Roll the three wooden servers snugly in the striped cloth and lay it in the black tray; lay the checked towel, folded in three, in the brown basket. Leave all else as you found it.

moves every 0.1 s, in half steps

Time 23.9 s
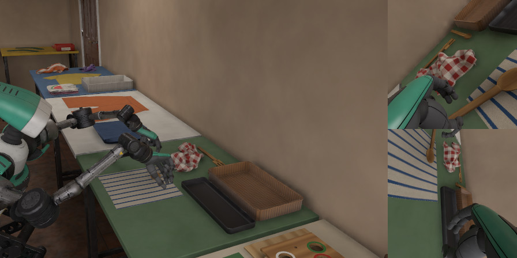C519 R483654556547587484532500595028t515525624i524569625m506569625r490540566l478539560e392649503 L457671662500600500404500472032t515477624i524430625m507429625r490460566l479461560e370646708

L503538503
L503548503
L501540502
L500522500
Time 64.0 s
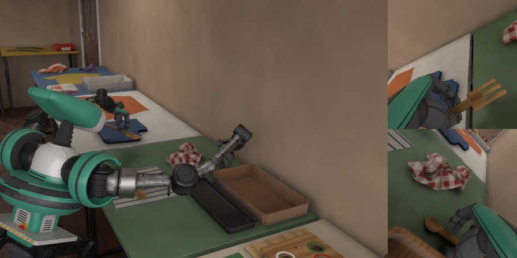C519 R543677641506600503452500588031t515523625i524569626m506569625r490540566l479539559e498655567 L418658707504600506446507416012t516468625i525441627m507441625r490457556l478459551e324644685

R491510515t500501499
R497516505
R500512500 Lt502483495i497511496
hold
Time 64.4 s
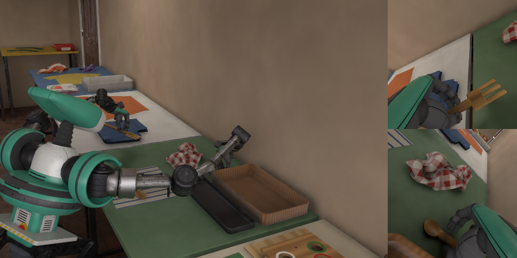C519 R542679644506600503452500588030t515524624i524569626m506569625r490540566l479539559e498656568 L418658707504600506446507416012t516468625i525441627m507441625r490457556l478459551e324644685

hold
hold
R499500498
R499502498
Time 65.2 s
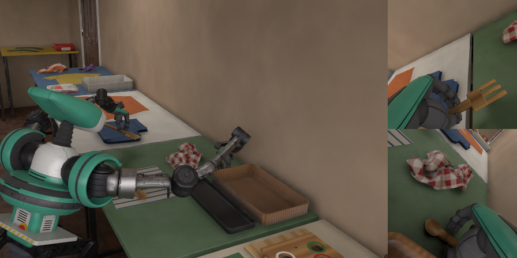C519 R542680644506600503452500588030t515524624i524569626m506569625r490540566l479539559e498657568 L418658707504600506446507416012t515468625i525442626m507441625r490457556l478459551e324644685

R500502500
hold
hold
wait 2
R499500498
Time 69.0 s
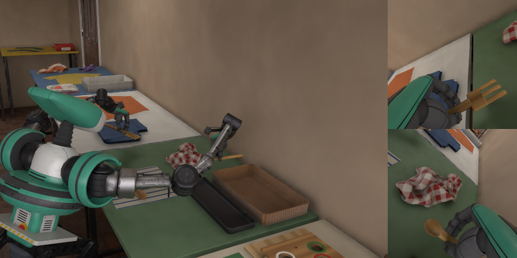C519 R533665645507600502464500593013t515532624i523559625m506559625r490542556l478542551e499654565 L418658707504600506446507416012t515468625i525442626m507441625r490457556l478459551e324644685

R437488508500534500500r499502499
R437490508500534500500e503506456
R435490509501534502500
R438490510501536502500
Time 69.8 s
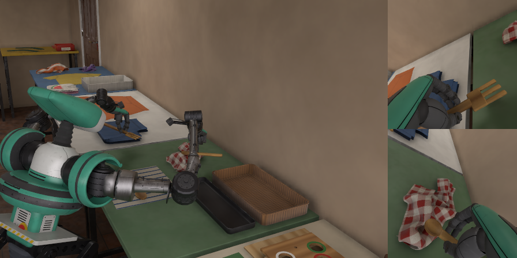C519 R507662649508600499514500599013t515532624i523559625m506559625r489543556l478542551e500656554 L418658707504600506447507416012t515468625i525442626m507441625r490457556l478459551e324643685

R442492509500532503500
R449490508500528500500
R465492505500520500500
R484496503
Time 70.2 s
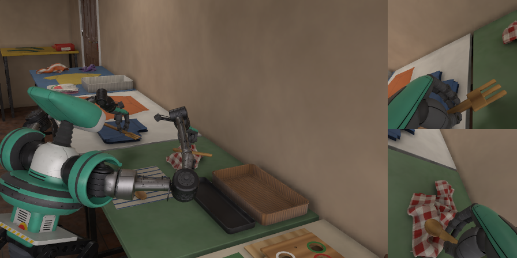C519 R498660651507600498531500595013t515532624i523559625m506559625r489543556l478542551e499655557 L418658707504600506447507416012t515468625i525442626m507441625r490457556l478459551e324643685

hold
hold
hold
B498501497
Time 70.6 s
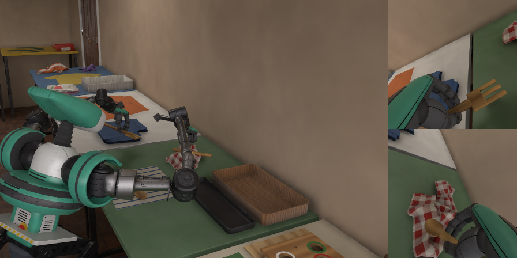C519 R498660651507600498531500595013t515532624i523559625m506559625r489543556l478542551e499655558 L418658707504600506446507416012t515468625i525442626m507441625r490457556l478459551e324643685

B492504487
B484509471
B475514456
B468518444
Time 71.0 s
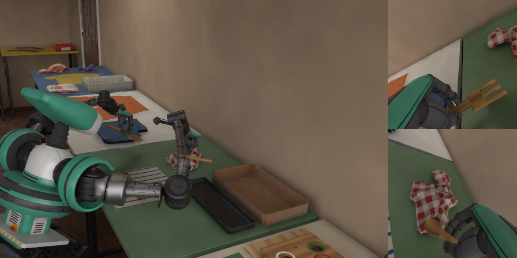C519 R499660634506600497540501592013t515532624i523559625m506559625r489543556l478542551e493655544 L425658697504600506439507421012t515468625i525442626m507441625r490457556l478459551e327643684

B462521435
Rt500514496i500493498 B460523428
B458525424
B459525425
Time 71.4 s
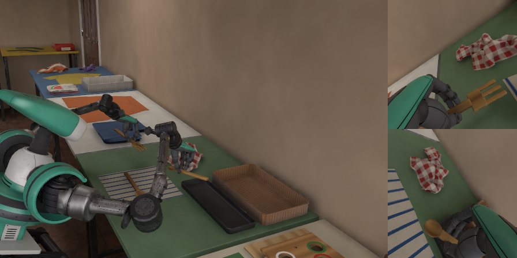C519 R495660595505600496558500581012t514532624i524559625m506559625r489543556l478542551e471655510 L435658672505600505424507436012t515468625i525442626m507441625r490457556l478459551e337643681

B460523429
B465520437
B470517447
B478512460
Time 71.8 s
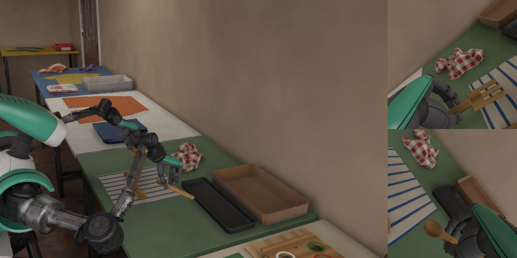C519 R484660565505600495571500570012t514532624i524559625m506559625r489543556l478542551e445655483 L439657651506600504414507450012t515468625i525442626m507441625r490457556l478459551e345643676

B486507475
B494503490
hold
hold
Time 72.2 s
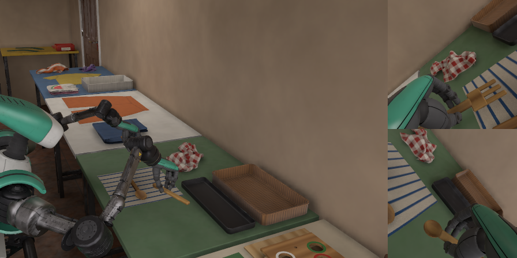C519 R482660560505600495573500568012t514532624i524559625m506559625r489543556l478542551e438655478 L439658648506600504412507452012t515468625i525442626m507441625r490457556l478459551e346643675

hold
hold
hold
hold
Rt502515496
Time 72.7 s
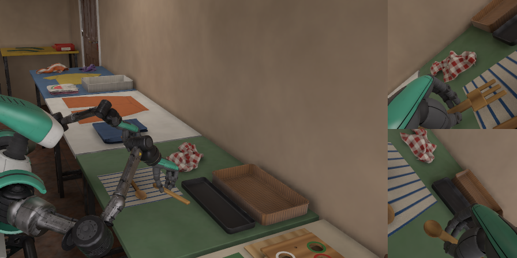C519 R482660560505600495573500568012t514532624i524559625m506559625r489543556l478542551e438655478 L439658648506600504412507452012t515468625i525442626m507441625r490457556l478459551e346643675

R500500500 L500500500
R500502500e495494497 L500502500e496494498
Re491486492 Le492486496
Re487476490 Le486478496
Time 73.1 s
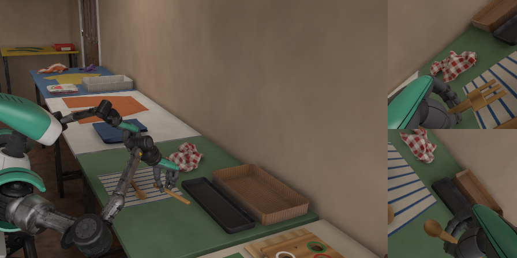C519 R483660560505600495573500568012t514532624i524559625m506559625r489543556l478542551e437654477 L440658648506600504412507452012t515468625i525442626m507441625r490457556l478459551e346642674

Re485474489 Le486476496
R500502500e481468487 L500502500e484470493
Re479464487 Le482468491
Re479460487 Le482462491
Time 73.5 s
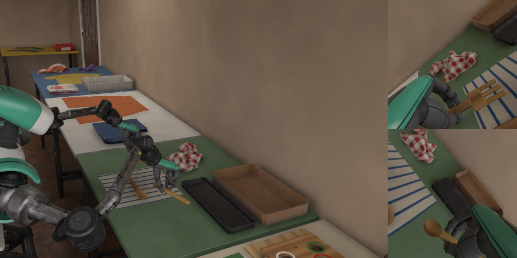C519 R483660560505600495573500568012t514532624i524559625m506559625r489543556l478542551e434647475 L440658648506600504412507453012t515468625i525442626m507441625r490457556l478459551e342636673

Re480462488 Le482466491
R500502500e481462490 Le484466490
Re481460492 L499500498e484462490
R497500500e484464493 Lt501482495i498510497m499507497e487466490
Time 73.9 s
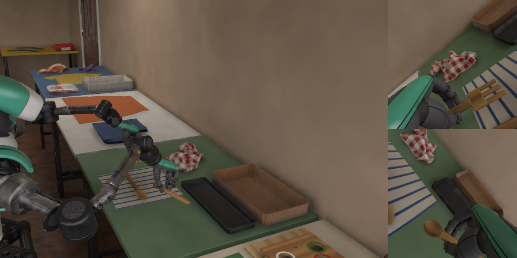C519 R483660560505600494573500568012t514532624i524559625m506559625r489543556l478542551e430639473 L439658648506600504412507452012t515468625i525442626m507441625r490457556l478459551e339628671

R497498500e485470494 L499498498e490472490
Re489476496 Le492478494
Re492482496 L500496500e493480495
R500500500 Le496490498
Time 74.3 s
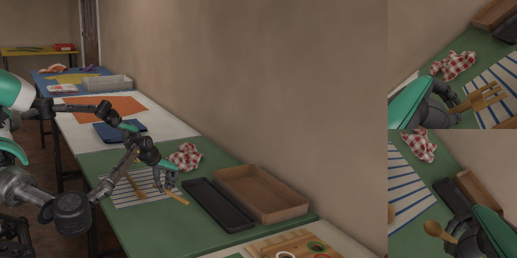C519 R482661560505600494573501568012t514532624i524559625m506559625r489543556l478542551e427634472 L439658648506600504412507453012t514468625i525442627m506441625r490457556l478459551e337623669

R500494500t503514495
hold
Lt503482494
hold
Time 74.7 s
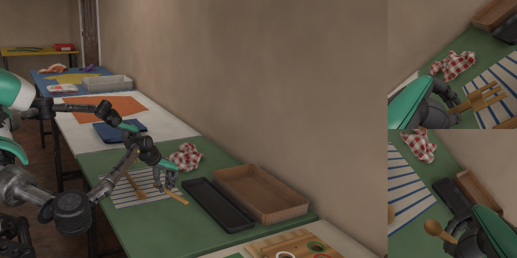C519 R482660560505600494573500568012t515532624i524559625m506559625r489543556l478542551e427633472 L439658648506600504412507452012t514468625i525442627m506441625r490457556l478459551e337623669

hold
L503502479499500498500
L510508453
L517512426497500500500
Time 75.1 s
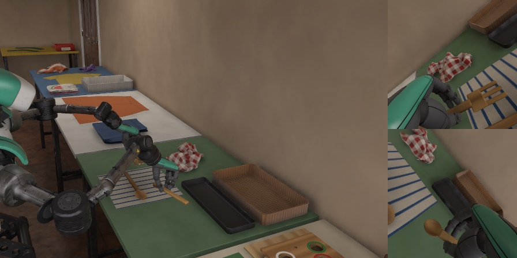C519 R482660560505600494573500568012t515532624i524559625m506559625r489543556l478542551e427633472 L441659641507600503412507452012t514468625i525442627m506441625r490457556l478459551e339623668

L520512411496498498500
L524510403495498497500e554502468
L522510401e556500464
L522512404496500498500e558502460
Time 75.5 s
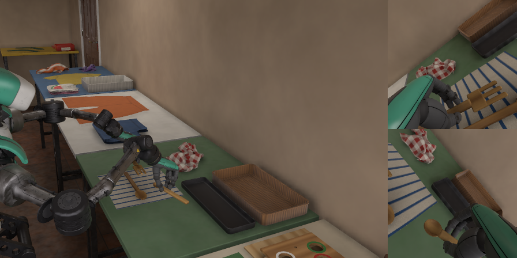C519 R482660560505600495573500568012t515532624i524559625m506559625r489543556l478542551e427633472 L446662621508600500413507451012t514468625i525442627m506441625r490457556l478459551e350624662

L521520405496500498500e555510460
L521526418e546514462
R500498500 L516536435497500497500e536518465
L508540460
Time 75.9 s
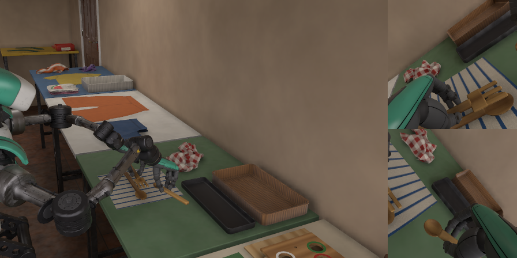C519 R483660560505600495573500568012t515532624i524559625m506559625r489543556l478542551e427633472 L450669605510600498413507451012t514468625i525442627m506441625r490457556l478459551e360627654

L502538480t504483495i497510496
L499536493
L500532497
L500518500
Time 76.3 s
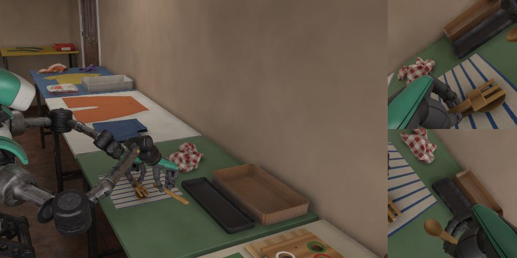C519 R482660560505600494573500568012t515532624i524559625m506559625r489543556l478542551e427633472 L450675604510599497413507451012t515468625i524442626m506441625r490457556l478459551e361631652

hold
hold
hold
Lt502487496i499508497m499505498
Lt501495499i500503499m500502499
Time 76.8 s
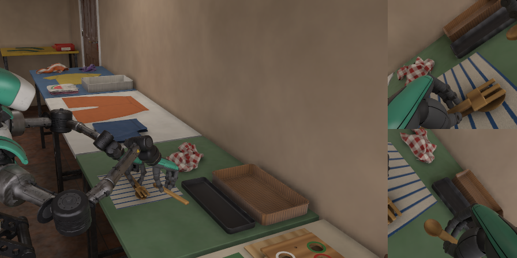C519 R482660560505600495573500568012t515532624i524559625m506559625r489543556l478542551e427633472 L450676604510599497413507451012t515469625i524442626m506441625r490457556l478459551e361631652

Lt500501500i500499500m500499500
Lt500501500
Rt501514496i498493497 Lt500501500i499498500m500498500
Lt500502500i499498500m500497500
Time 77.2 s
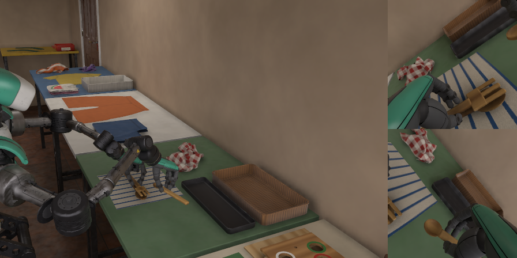C519 R482660560505600495573500568012t515532624i524559625m506559625r489543556l478542551e427633472 L450676604510599497413507451016t515471625i524440626m506439626r490457556l478459551e361631652

Lt500505500i499493500m500494500r500501501l500501501
Lt500506499i500491499m500493500r500501502l500501504
Lt500503499i500493499r500502506l500501503
Li500497499r500501504l501501505
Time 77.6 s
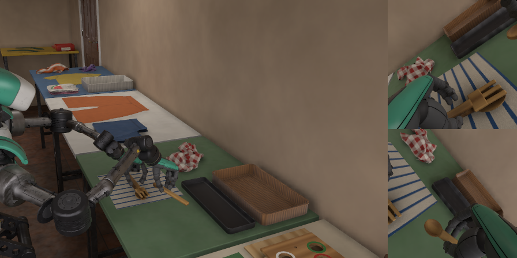C519 R482660560505600495573500568012t515532624i524559625m506559625r489543556l478542551e427633472 L450676604510599497413507451029t515476625i523431625m506432626r490459560l478460554e361631652

Lr500503504l501501504
Lt500499500r500502503l501501504
Lr500501503
Ll500500502
Lr500500502
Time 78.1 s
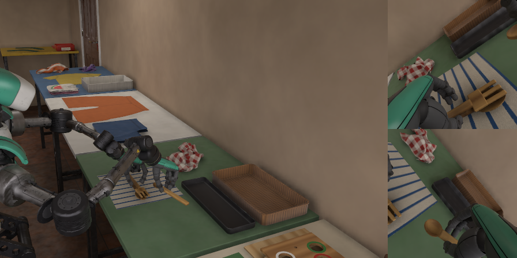C519 R482660560505600495573500568012t515532624i524559625m506559625r489543556l478542551e427633472 L450676604510599497413507451028t515475624i523431625m506432626r490461565l478461560e361631652

Lr500499502
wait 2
L498476501
L494452505
L479434525501506502500e479466525
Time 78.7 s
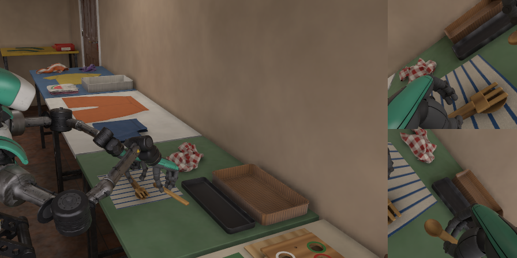C519 R483660560505600495573500568012t515532624i524559625m506559625r489543556l478542551e427633472 L450671604510599497413508451028t515475624i523431625m506432626r490460566l478461560e361630653

R497498503 L458434547501510504500e456464544
R485500520500502500500 L442446565501514504500e430474557
R469502541500506500500 L432466574501516504500e415488560
R452502565500508500500 L427482581501518504500e402494557
